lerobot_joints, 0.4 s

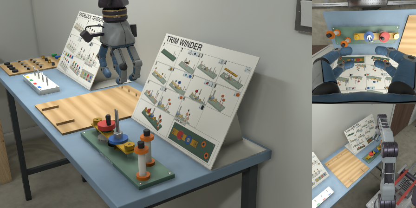R joints 133 29 73 1 77 -133, -106 -456 1036, 1 -1 -100, 100 1 1, 48, tips 18 -32 131, 18 32 131, -18 32 131, -18 -32 130. Torso joints 300. Base. Camera -1006 -37 1335, 81 -47 -35, -51 -86 -4
{"j1.pos": 132.8, "j2.pos": 29.4, "j3.pos": 73.2, "j4.pos": 0.5, "j5.pos": 77.2, "j6.pos": -133.3, "grip.pos": 38, "thumb_x.pos": 18.5, "thumb_y.pos": -31.9, "thumb_z.pos": 131.1, "index_x.pos": 18.4, "index_y.pos": 31.7, "index_z.pos": 130.7, "middle_x.pos": -18.4, "middle_y.pos": 32.0, "middle_z.pos": 130.8, "ring_x.pos": -18.4, "ring_y.pos": -32.0, "ring_z.pos": 130.5, "t1.pos": 299.8, "forward.pos": 0.0, "left.pos": 0.0, "turn_left.pos": 0.0}

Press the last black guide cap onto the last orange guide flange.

{"done": true}
